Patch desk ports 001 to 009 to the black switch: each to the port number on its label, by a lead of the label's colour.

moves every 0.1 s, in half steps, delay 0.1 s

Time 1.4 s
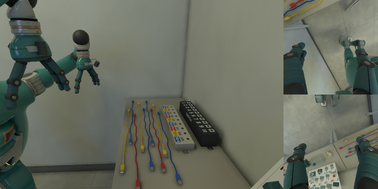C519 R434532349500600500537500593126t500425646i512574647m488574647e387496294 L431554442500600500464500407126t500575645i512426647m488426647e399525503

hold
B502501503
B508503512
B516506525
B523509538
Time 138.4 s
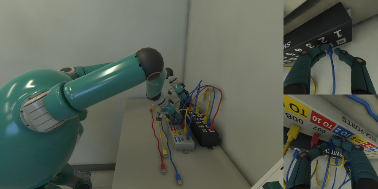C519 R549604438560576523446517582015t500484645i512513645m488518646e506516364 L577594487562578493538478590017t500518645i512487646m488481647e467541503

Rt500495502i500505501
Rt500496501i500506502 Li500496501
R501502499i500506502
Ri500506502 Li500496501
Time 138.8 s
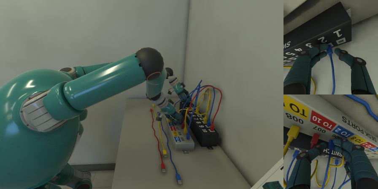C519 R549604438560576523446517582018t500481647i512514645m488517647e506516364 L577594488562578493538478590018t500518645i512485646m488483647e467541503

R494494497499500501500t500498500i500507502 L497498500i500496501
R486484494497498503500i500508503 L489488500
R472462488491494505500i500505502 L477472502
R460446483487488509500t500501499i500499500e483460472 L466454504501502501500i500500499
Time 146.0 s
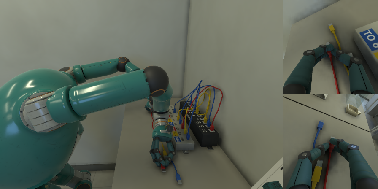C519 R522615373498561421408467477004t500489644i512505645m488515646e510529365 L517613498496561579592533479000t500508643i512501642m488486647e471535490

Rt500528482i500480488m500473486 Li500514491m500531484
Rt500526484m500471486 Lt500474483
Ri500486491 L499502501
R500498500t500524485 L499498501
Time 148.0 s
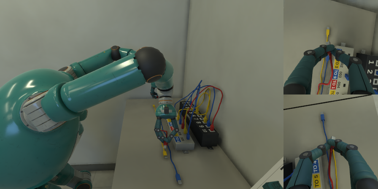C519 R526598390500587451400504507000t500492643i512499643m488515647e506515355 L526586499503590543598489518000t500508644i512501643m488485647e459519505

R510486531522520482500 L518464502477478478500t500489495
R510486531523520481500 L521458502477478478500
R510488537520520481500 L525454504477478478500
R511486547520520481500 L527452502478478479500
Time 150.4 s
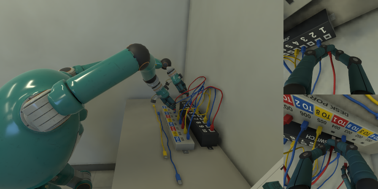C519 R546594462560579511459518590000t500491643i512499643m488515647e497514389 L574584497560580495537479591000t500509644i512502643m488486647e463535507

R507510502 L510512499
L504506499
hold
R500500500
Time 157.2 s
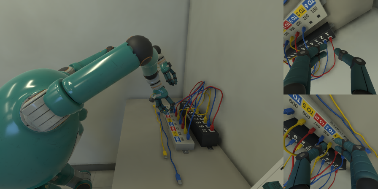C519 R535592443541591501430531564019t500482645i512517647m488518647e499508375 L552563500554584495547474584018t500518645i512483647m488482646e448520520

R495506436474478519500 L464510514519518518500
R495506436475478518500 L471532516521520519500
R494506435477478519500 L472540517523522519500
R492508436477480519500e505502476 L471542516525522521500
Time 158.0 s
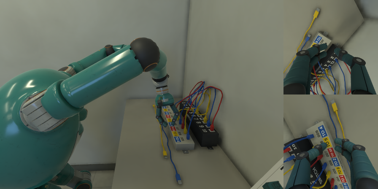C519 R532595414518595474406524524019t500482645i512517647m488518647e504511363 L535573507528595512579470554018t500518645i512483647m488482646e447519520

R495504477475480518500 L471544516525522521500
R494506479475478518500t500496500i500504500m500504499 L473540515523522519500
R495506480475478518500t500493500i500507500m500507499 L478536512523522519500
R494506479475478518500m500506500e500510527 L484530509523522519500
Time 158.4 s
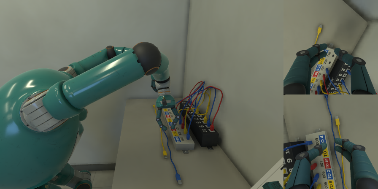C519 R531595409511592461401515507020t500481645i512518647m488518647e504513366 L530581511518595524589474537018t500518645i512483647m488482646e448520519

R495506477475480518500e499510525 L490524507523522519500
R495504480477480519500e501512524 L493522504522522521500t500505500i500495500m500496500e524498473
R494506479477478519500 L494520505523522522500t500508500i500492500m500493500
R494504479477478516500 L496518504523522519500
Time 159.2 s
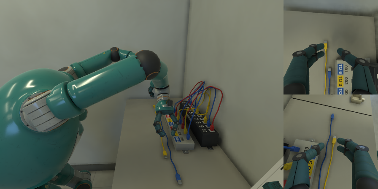C519 R528597399506574433404485475032t500475645i512524647m488524647e505519375 L525591514502585552600497499033t500526646i512476647m488476647e457522510

R495514483478482515500 L493520504525524521500
R498518489481484512500 L493522504525522521500
R499518496488490508500 L493522504523522519500
R499514499494494505500 L491522505522522518500
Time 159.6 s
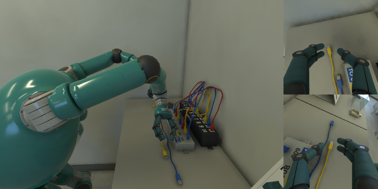C519 R527600395508564423411470466032t500475645i512524647m488524647e505523379 L524595515500575566598514483033t500526646i512475647m488476647e461524506

R500508500 L493524504519518518500
L496528501516516515500
R500502500500500500500 L497524500512512510500
L497516500507506504500
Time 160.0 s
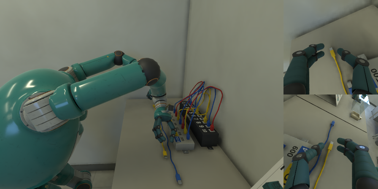C519 R527602395509562422413467464032t500475645i512524647m488524647e506525380 L523600516501564577592530473033t500526646i512475647m488476647e464527502

L499508501503502503500
hold
hold
hold
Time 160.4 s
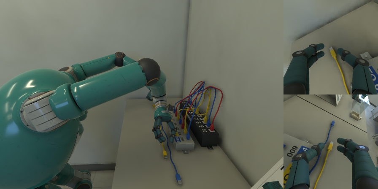C519 R527602395509561422413467464032t500475645i512524647m488524647e506525380 L523602516502562579590534471033t500526646i512475647m488476647e465528501

L499502501499510499500t500499500i500501500m500501500
L498506504499520499500t500491497i500507498m500507498
L497506508500528500500t500497500i500503500m500503500
L495508510500532500500t500492498i500506499m500506499
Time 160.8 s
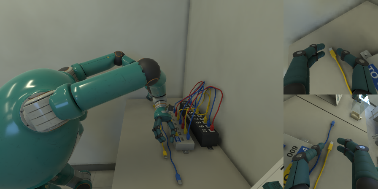C519 R527602395509562422413467464032t500475645i512524647m488524647e506525380 L523603517510562578587533463026t500522644i512478646m488479646e463527504

L497514506500524500500t500483494i500513496m500513496
L497522503500512500500t500497500i500502500m500502500e497502506
Re497494506 L500526500t500506503i500497502m500497502e503508497
L500526500m500493503e506512497
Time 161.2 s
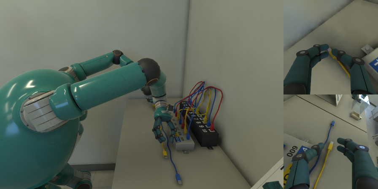C519 R527602395509562422413466464032t500475645i512524647m488524647e506525380 L522606518521562576580533450010t500512642i512485645m488486644e460526508

R500498500 L499526501t500506502i500496501
L497526500
L492518497500496500500
L483506497500488500500
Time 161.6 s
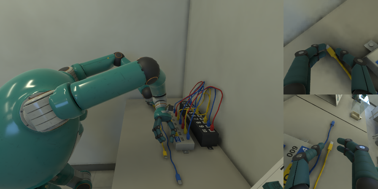C519 R527602395509562422413467464032t500475645i512524647m488524647e505524381 L522611518521562576580533451023t500520645i512480646m488480647e462529507

L475506496500480500500t500501500
L473506498500476500500
L476506498499470501500t500502500
L480504496500466503500
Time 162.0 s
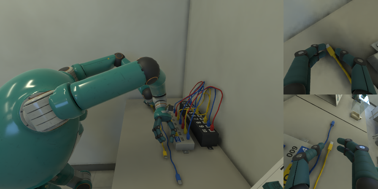C519 R527602395509562422413467464032t500475645i512524647m488524647e505524381 L517612517511561578587532463023t500520645i512480646m488480647e463530506

L487502495500468503500t500502501
L490498495500472503500t500502501
L494492497500482503500
L501486499
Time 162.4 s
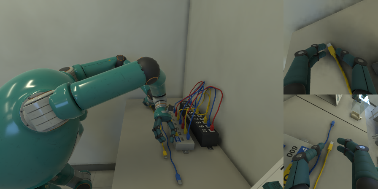C519 R527602395509562422413467464032t500475645i512524647m488524647e505524381 L514611516493562578593533482025t500522646i512480646m488480647e465533503

L506484495t500499500
L507488490
L504494493
hold
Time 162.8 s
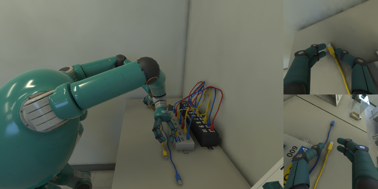C519 R527602395509562422413467464032t500475645i512524647m488524647e505524381 L515609515492562578593533484024t500521646i512480646m488480647e466533501

hold
R497508497t500504500i500495500m500495500 L501500501500494500500t500497500i500503500m500503500
R496516493500498500500t500505500 L503500503501490499500t500495498i500503499m500504499
R495524488500496500500i500494500m500494500 L506500503501484499500t500498500i500503500m500502500
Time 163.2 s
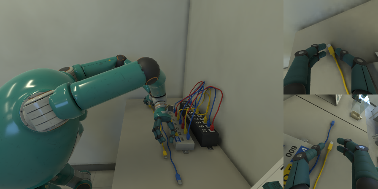C519 R527603394509561422413466464029t500476645i512522647m488522647e505525381 L515608515489562578593533486022t500520646i512481646m488481647e466533501

R495528488500496500500t500501500i500499500m500499500 L507500504500480500500t500494498i500504499m500504498
R493530487500496500500t500506498i500494498m500494498 L506504503500484500500t500501501i500500501m500500501
R495530488t500502500i500498500m500499500 L501510501500492500500
R497526494t500505499i500495499m500495499 L500514500m500499501
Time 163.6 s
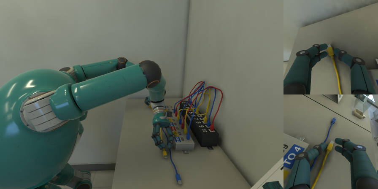C519 R526609392511561422414467461019t500481645i512517646m488517646e506527380 L516609516481562576594533497016t500516645i512483646m488484646e468536498

R499520499t500509497i500492498m500492498 L500514500
R500516500t500499501i500501501m500501501 L501512501
R500514500t500500502i500498501m500498501 L501508501t500496500i500505500m500505500
R500510500t500500502i500498501m500503501 L500506500t500495500i500506500m500506500
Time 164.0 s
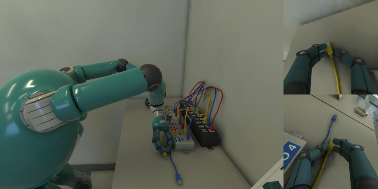C519 R525613391511561422414467461011t500486644i512513646m488514646e507530380 L516612516480561576594533498018t500518646i512483647m488483647e469538498

R500506500t500498501 L500506500t500495500
R500506500i500495500 L499506501t500495500i500506500m500506500
Ri500495500 L499506501t500501500i500506500m500501499
Li500506500
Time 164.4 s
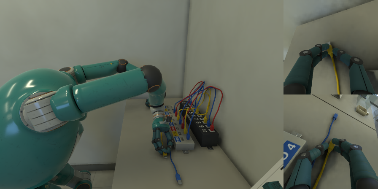C519 R526614391511561422414467461010t500486645i512510647m488515646e507531380 L516612516481561576594533498008t500513646i512489647m488487648e469539497

R500506500i500495500 L499508501t500499500i500503500m500503499
Rt500511496i500492496m500491497 Lt500487495i500509495m500513495
Rt500523489i500483491m500481492 Lt500475487i500517490m500523490
Rt500531481i500477486m500474487 Lt500468479i500523485m500531484
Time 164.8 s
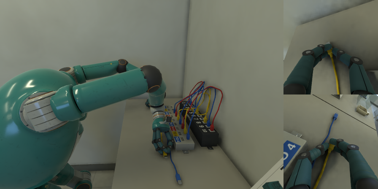C519 R526615391511561422414467461000t500490643i512500643m488514646e507531380 L516612516481561577594533498000t500510644i512500643m488487647e469539497

Rt500526483i500483489m500473486 Lt500471481i500517489
Rt500525484i500485491m500471486 Lt500473482i500513492m500532483
Rt500524485 Lt500474483m500533482
Rm500471485 Lt500474484
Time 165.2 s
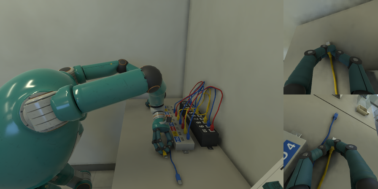C519 R526615391511561422414467461000t500493642i512496641m488515646e507531380 L517612516480561577594533498000t500508643i512504641m488486647e469539497

R499500499m500470485 L497502500
R497494500 L497496500
R499480501 L497484500
R499468501t500519489i500490494m500474487e493472498 L499468501499498499500t500476486i500510494m500532483
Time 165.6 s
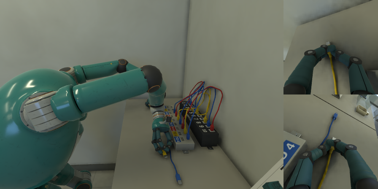C519 R525614391511562422414467461000t500493642i512496641m488515646e507531380 L516612516480561576594533498000t500508643i512504641m488486648e469539498

R500460506504502496500t500514494i500494497m500478490 L501458501496496496500t500481490i500506496m500528486
R501458513509508492500t500508497i500498499m500482493 L501456501493494490500t500487494i500502499m500523489
R503464521515514489500t500507497i500499499m500484493 L506464503488488484500t500491497i500499501m500520492
R506476530519518485500t500509496 L513474505482484481500t500490496
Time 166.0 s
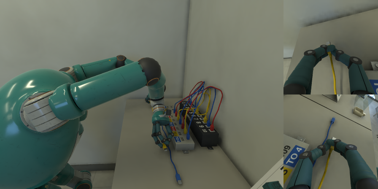C519 R525606393511565425411472463000t500491643i512497642m488514647e506525378 L516603516481566573596528500000t500509644i512503641m488486648e467533500

R509482536522520482500 L517478506481480480500e485480516
R510484537523522481500 L517480506480480475500
R509484536525522480500 L515480505480480475500
R509484536525522480500 L514482506478480477500
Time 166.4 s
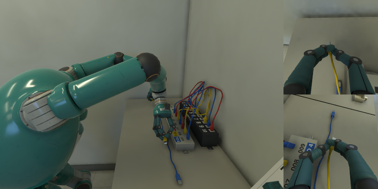C519 R527601402509577436403492476000t500491643i512498642m488515647e505520376 L520599517485580558599510513000t500510644i512502642m488486648e462528506

R510482537525520480500 L515482505478480477500
R510486534523520481500 L514482506480480475500
R509486536523522481500e492480494 L514482506478480474500
R509484536525522480500 L514482506478480474500
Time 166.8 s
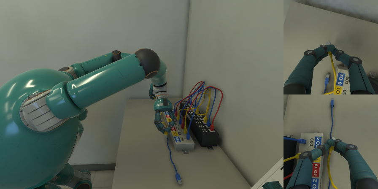C519 R529598410512586450401509492000t500491643i512498642m488515647e504516374 L523595518493590543596495527000t500510644i512502642m488486648e457526513

R510484537525520480500 L514480506478480477500
R510484540525520480500 L514480506478480477500
R510484548523522481500i500497499m500483493 L514482506480480475500
R508482561525522482500 L514480506480480475500
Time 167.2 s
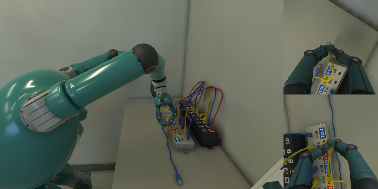C519 R531595418517591462403522508000t500491643i512498642m488515647e503514373 L526592519503595530590484541000t500510644i512502642m488486648e453525517

R506482577525522480500e486492532 L512476508478482477500
R507482587525522480500e483494546 L514474509478482477500
R507482592523520481500e480498552 L514474512480480475500
R508482594525520480500 L515474510478480474500
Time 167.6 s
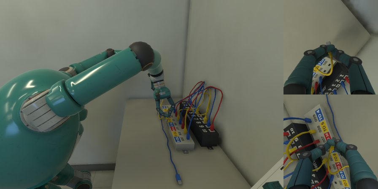C519 R533591438526594477411533531000t500491643i512498643m488514647e499512383 L530586521520597515577475558000t500510644i512502642m488486648e445524524

R507482595525520480500 L515474510477480475500
R507480595525522480500 L515472510478480477500
R508482594525522480500e471510560 L514472512480480475500
R507482592525520480500e468512560 L512472510480480475500
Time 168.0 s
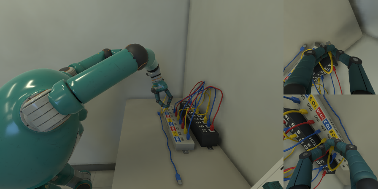C519 R534587456536593487421537549000t500491643i512498643m488514647e496514392 L533581522534594505565473571000t500510644i512502642m488486648e440525528

R507482592525520480500e464518564 L512474510478480477500
R507486589525522480500t500510496i500495498m500481492 L514476509478482477500
R513494578525522480500t500509497i500497499m500482493 L514474509480482475500
R519508564525520480500m500483492 L512476508481482477500m500520490
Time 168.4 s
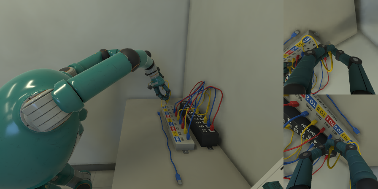C519 R536584476548588497436537568000t500491644i512497643m488514647e488518406 L536575524551586497548474584000t500510644i512502642m488486648e433526533

R528526539523518481500t500513494i500494497m500480491 L510482505485488484500
R533542518522518482500t500510495i500497498m500483492 L507488504490492490500
R537546507516514488500
R532544503509508492500t500510496
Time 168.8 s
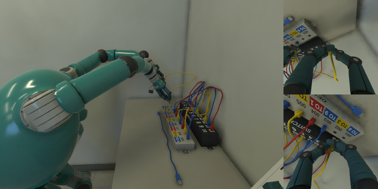C519 R542590484559581503452532582000t500490644i512497643m488514647e485526412 L538571526560580495538478590000t500510644i512502642m488487647e429526535

R523530501i500497498
R514518500
R507508499501500499500
hold
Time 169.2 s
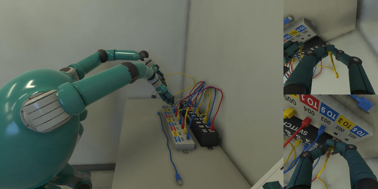C519 R547596484561579504454531584000t500490644i512497643m488514646e486532413 L538571526560580495538478590000t500510644i512502642m488487647e429526535

hold
hold
hold
hold
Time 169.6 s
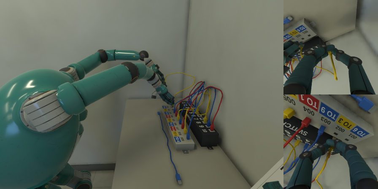C519 R547596484561579505455530584000t500490644i512497643m488514646e486532413 L538572526560580495538478590000t500510644i512502642m488487647e429526535

hold
hold
hold
hold
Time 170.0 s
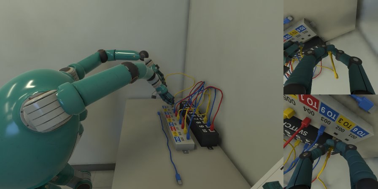C519 R547596484561579505455530584000t500490644i512497643m488514646e486532413 L538572526560580495538478590000t500510644i512502642m488487647e429526535

hold
hold
hold
hold
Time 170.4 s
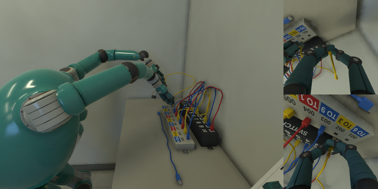C519 R547596484561579505455530584000t500490644i512497643m488514646e486532413 L538572526560580495538478590000t500510644i512502642m488487647e429526535

hold
hold
Lt500490495m500520490
hold
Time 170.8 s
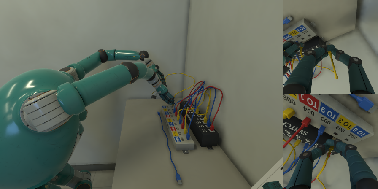C519 R547596484561579505455530584000t500490644i512497643m488514646e486532413 L538572526560580495538478590000t500510644i512502642m488487647e429526535

hold
hold
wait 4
R499506501500500497500
R500514503500500492500e493500507
